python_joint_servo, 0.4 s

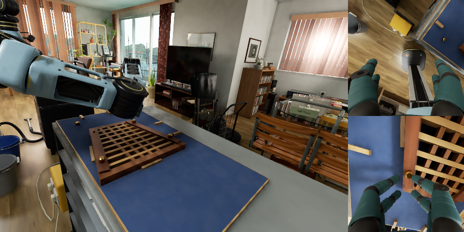R joints 57 50 -50 90 -111 103 46, 516 -309 79, 0 0 -100, -96 28 0, 22, tips 19 -19 131, 19 19 131, -19 19 131, -19 -18 131. L joints 118 47 -92 115 -65 98 -20, 385 144 263, 0 0 -100, 0 -100 0, 112, tips 19 66 131, 19 -66 131, -19 -66 131, -19 66 131. Torso joints 703. Base. Camera -172 -666 372, 91 21 -35, 25 -97 8
right.servo_j([1.000, 0.877, -0.867, 1.563, -1.936, 1.795, 0.798])
right.gripper.move(0.022)
right.move_thumb(0.019, -0.019, 0.131)
right.move_index(0.019, 0.019, 0.131)
right.move_middle(-0.019, 0.019, 0.131)
right.move_ring(-0.019, -0.018, 0.131)
left.servo_j([2.067, 0.814, -1.614, 2.007, -1.127, 1.713, -0.353])
left.gripper.move(0.112)
left.move_thumb(0.019, 0.066, 0.131)
left.move_index(0.019, -0.066, 0.131)
left.move_middle(-0.019, -0.066, 0.131)
left.move_ring(-0.019, 0.066, 0.131)
torso.move(0.703)
base.move(0.000, 0.000, 0.000)

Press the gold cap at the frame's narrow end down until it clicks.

right.servo_j([1.016, 0.849, -0.879, 1.499, -1.955, 1.781, 0.762])
right.move_ring(-0.019, -0.019, 0.131)
left.servo_j([2.067, 0.814, -1.613, 2.007, -1.127, 1.713, -0.353])
